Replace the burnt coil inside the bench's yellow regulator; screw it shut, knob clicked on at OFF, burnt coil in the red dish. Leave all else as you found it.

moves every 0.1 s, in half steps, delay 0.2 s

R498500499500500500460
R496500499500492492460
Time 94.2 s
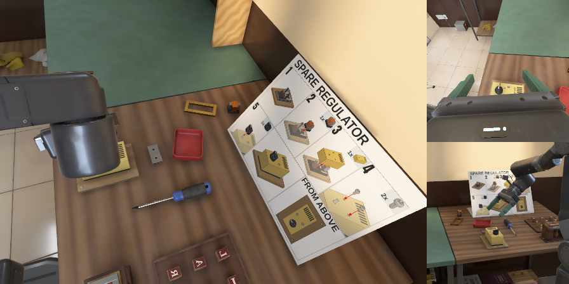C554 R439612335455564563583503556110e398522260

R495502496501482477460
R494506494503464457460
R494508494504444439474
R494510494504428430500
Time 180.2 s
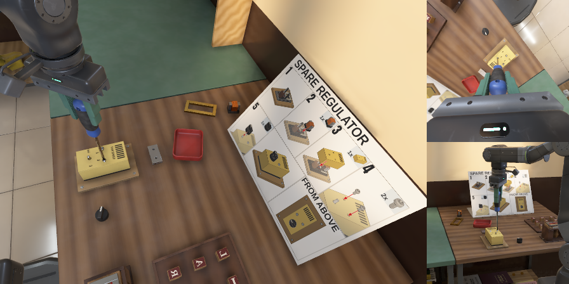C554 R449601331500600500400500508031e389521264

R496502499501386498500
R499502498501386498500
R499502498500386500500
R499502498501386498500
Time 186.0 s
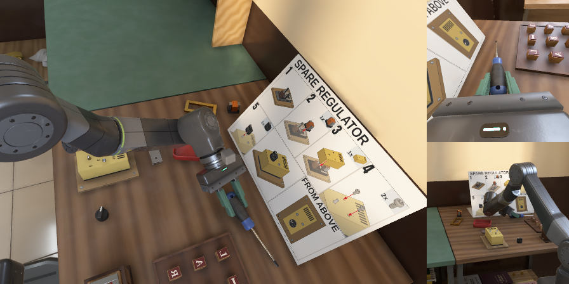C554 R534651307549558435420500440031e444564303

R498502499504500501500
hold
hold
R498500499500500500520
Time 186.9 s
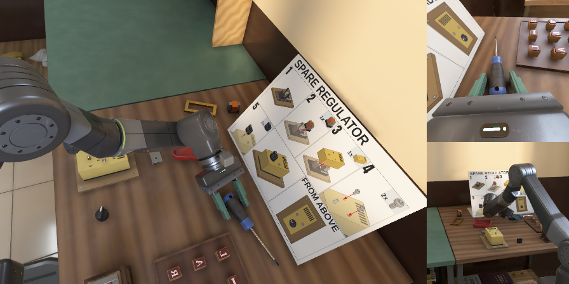C554 R534653307549559435420500440052e444565303

hold
hold
R494484505500500500532
R488466513
R469444526498496501500
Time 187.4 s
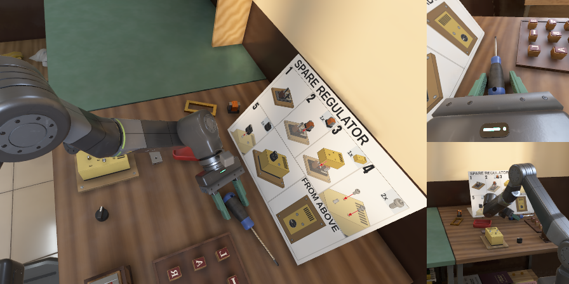C554 R533652307549559435420500440052e444564303

R450432533497490503500
R423442533496476505500
R400462528493462508500
R386476526495454511500
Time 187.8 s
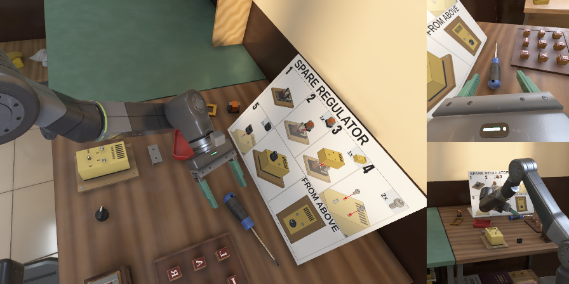C554 R523639314554559439426497432084e433553302

R382484525497450511500
R379488526498448512500
R379490526500448513500
R379490526503448511500
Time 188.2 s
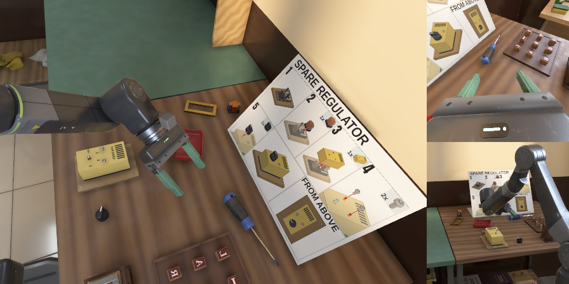C554 R497635320568561460457490410084e413537294

R377490527507448512500
R374490529509446513500
R374490529509446511500
R374492529509446511500
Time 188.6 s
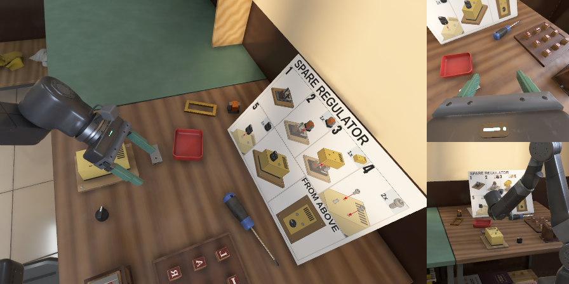C554 R469633326573568492497491400084e395526280

R382498529509448511500
R425524527508462507500
R472554525505478504500
R502568520503490505500
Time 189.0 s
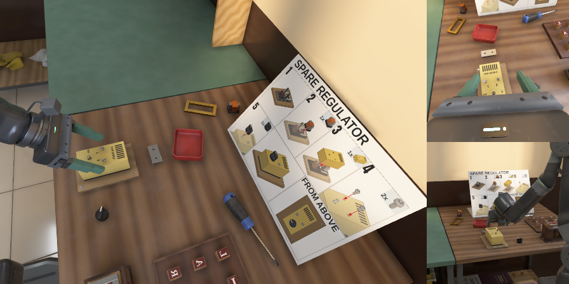C554 R446634332566572521533498405084e386521268

R515560511
R515538505
R508518502
hold
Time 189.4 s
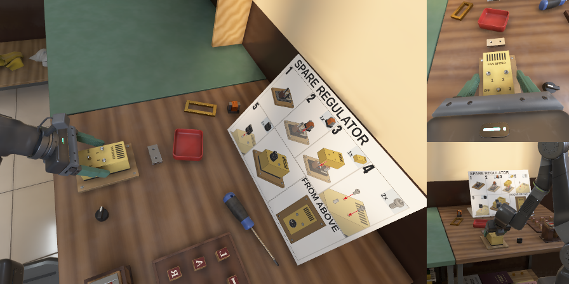C554 R448646335564573525537499407084e394525278

R500500500
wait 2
R500498500500500500460
R500498500500500500460
R498498499500500500460
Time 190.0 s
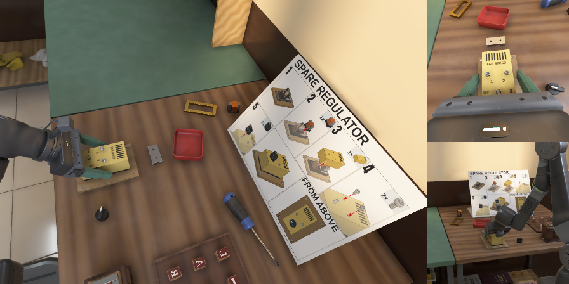C554 R448647335564573525537500407084e395526279

hold
R501500498500500500460
R501500498500500500490
R498500499500500500490
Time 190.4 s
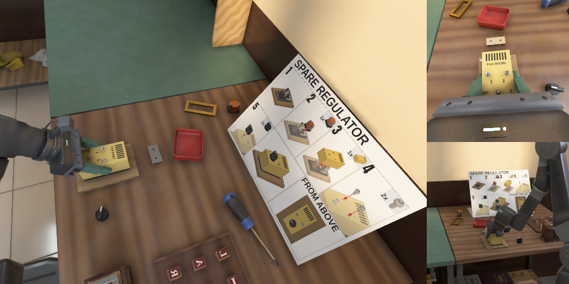C554 R448647335564573525537500407059e395526279

R498500499500500500490
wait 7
R500496500
R500488500
R498464499
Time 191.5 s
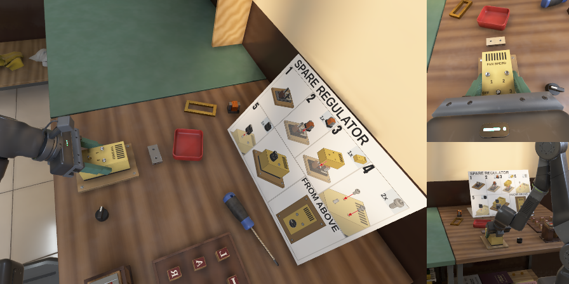C554 R448647335564573525537500407059e394525279

R498440499
R498424499
R496424507
R482456538
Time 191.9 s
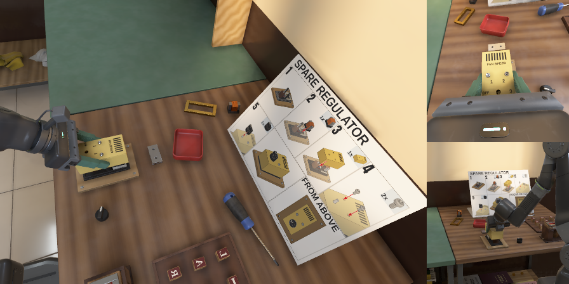C554 R448635335563573525537500407059e388522269

R470496572
R464528591
R463544595500502500500
R467556582
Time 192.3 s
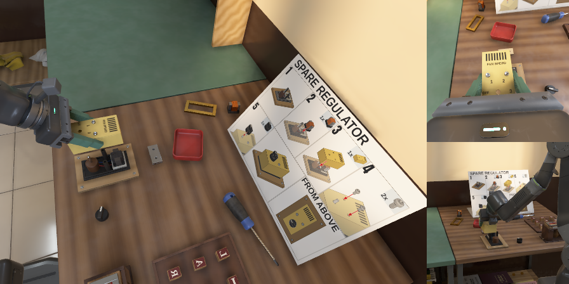C554 R443632349564573525537499407059e385524276

R473562563
R485562535
R495556509
R499536498
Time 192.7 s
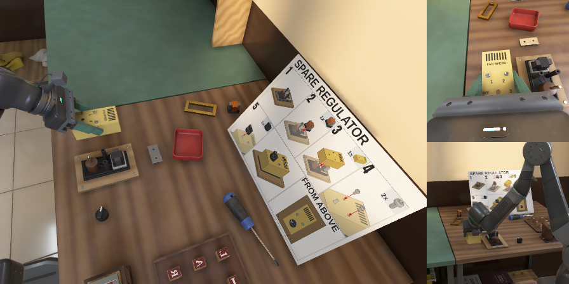C554 R437646363564573524536499407059e386531295

R499516498
hold
hold
R501500498500500500517
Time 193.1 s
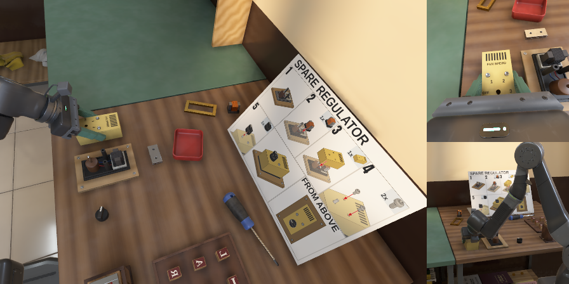C554 R437651363564573524536500407059e388534299

hold
hold
hold
R499498498
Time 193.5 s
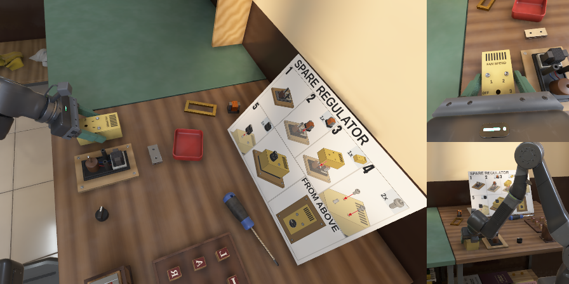C554 R437651363564573524536500407076e388534299

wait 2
R493484496
R487466494
R478442489
R476424482499500502500
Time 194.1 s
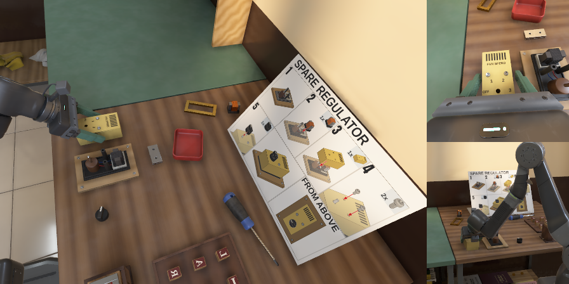C554 R436648362564573524536500407076e386532296

R496420465499500504500
R523430446498500506500
R547458429498498508500
R563484417496498507500
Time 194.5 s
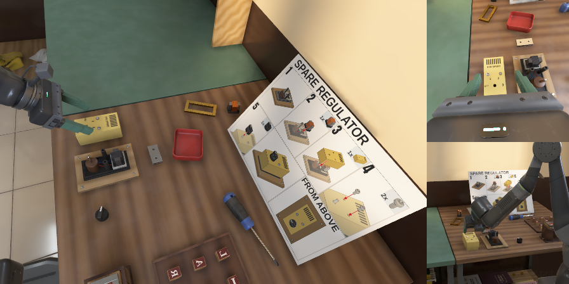C554 R435632355562575524536500407076e383524279

R567504416496500505500
R563518429498500506500
R550540461
R531558493
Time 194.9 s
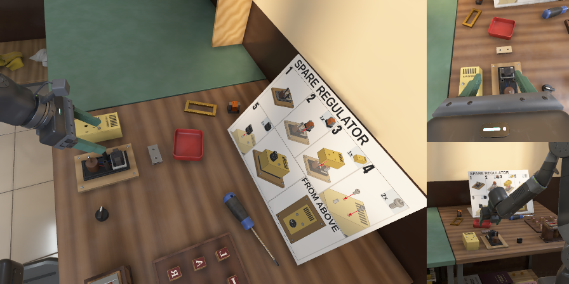C554 R450632338557579523537500407076e386522268

R521560506
R517550507
R510532503
R502516501
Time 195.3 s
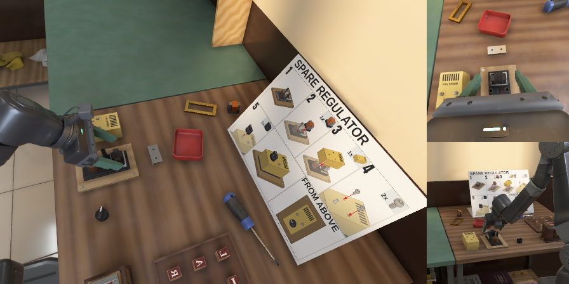C554 R456644338557579523537500407076e395525278

R501504498
hold
hold
hold
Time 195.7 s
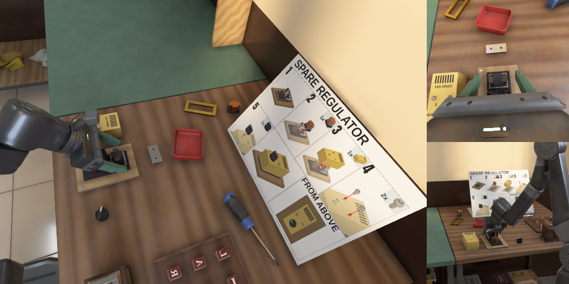C554 R456646338557579523537500407076e397526280

R498498499500500500460
R498498499500500500460
R498500499500500500460
hold
R498498499500500500460
R498498499500500500463
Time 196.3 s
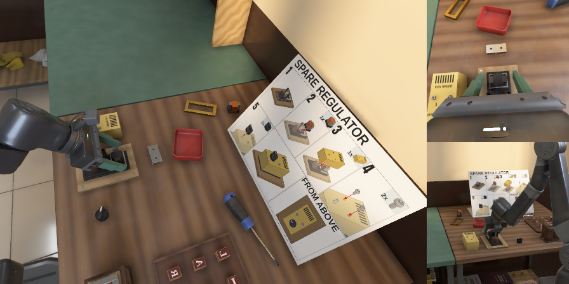C554 R456646338557579523537500407044e397526280

hold
hold
hold
hold
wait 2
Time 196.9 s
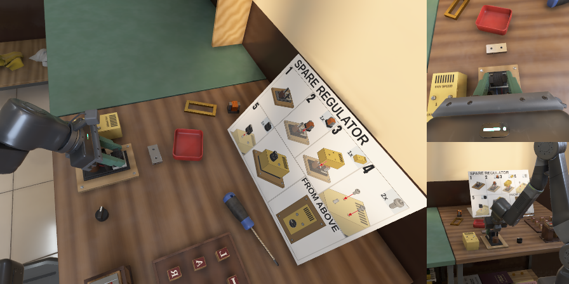C554 R456646338557579523537500407038e397526280

hold
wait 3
R501494498
R501486498
R498464499
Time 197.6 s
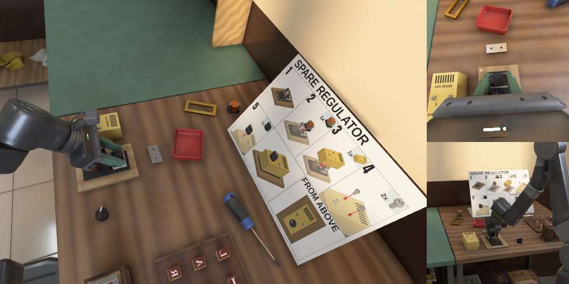C554 R456646338557579523537500407037e396526279

R500444500
R506428502501502498500
R519426508499506498500
R549452523498514499500
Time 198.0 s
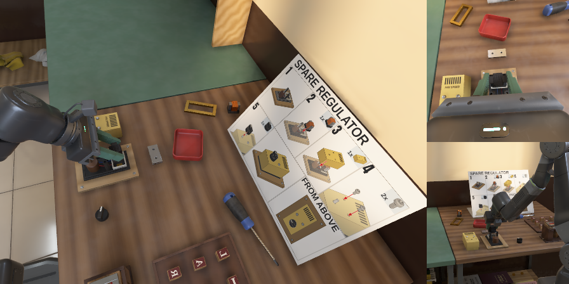C554 R457635339557579523537500407037e391523272

R581484537500522500500
R597504544500526500500
R600510543501526498500
R598512542501526498500
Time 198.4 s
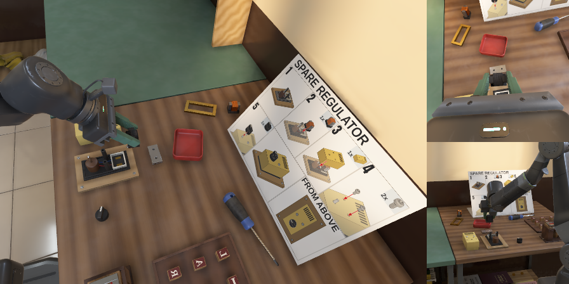C554 R473630346559579514523500403037e396526280

R594510541501526498500
R574508531501520498500
R549504519501514498500
R522500509
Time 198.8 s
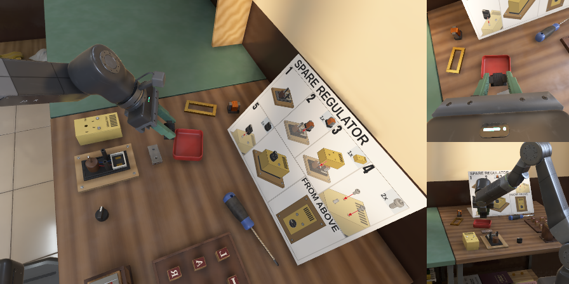C554 R492633355561579503505500400037e408536294

hold
hold
hold
R511512499
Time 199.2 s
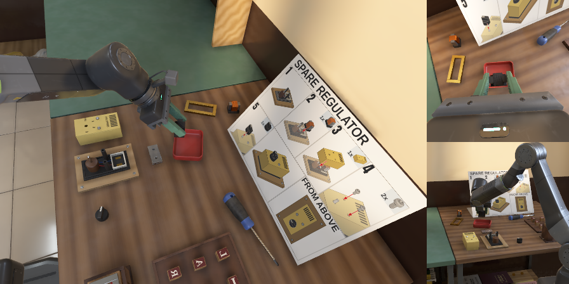C554 R495633356561579501502500400037e410537297

R523528499
R530542499
R525548499
R515548498
R502544499
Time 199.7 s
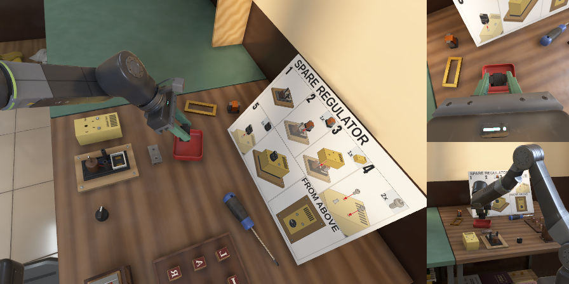C554 R500640356561579501502500400037e415542301

R496530499
R498514499
R499504498
hold
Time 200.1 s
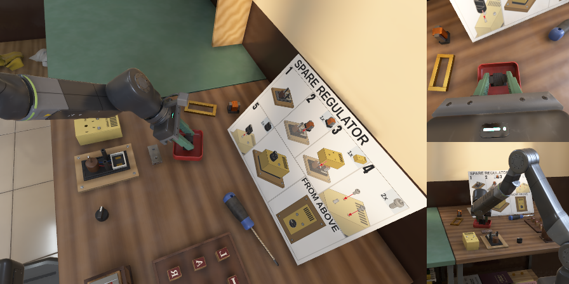C554 R502649356562579501502500400037e418545303

hold
hold
R500498500500500500512
hold
hold
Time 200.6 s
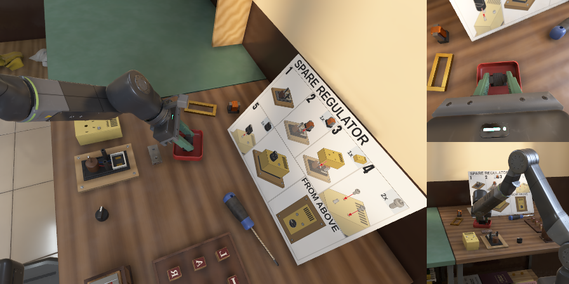C554 R502649356561579501502500400037e418545303

R499498498
hold
hold
hold
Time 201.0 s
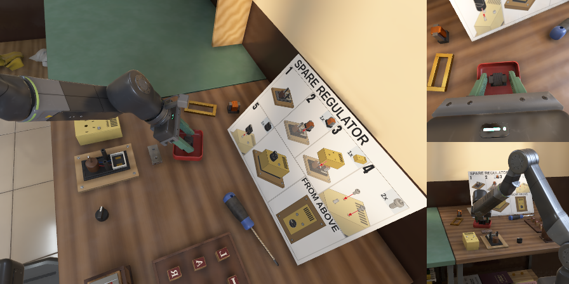C554 R502649356561579501502500400049e418545303

hold
R494486498500500500506
R487468500
R482444505
R488430513501496498500
R516442538501490498500
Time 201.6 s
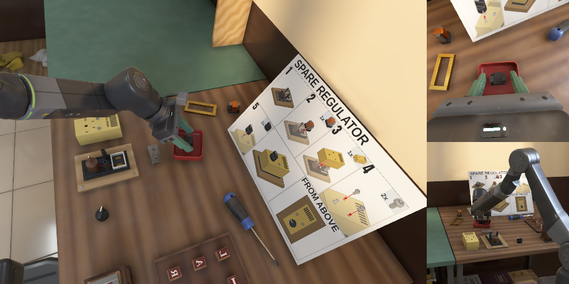C554 R500645356561579501502500400055e415542301

R545466564501486498500
R565486576499484496500
R570492578500482494500
R572496580502480494500
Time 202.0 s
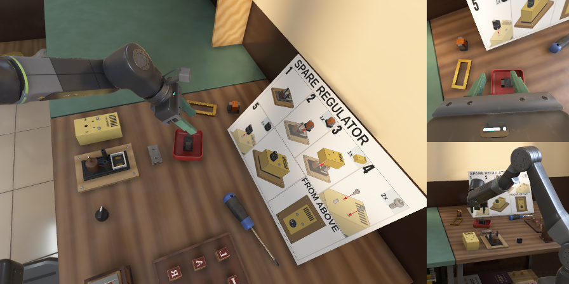C554 R506635367562578507511500401055e417546305

R572498580503480497500
R570498578501482496500
R568498573502484494500
R552498556504486495500
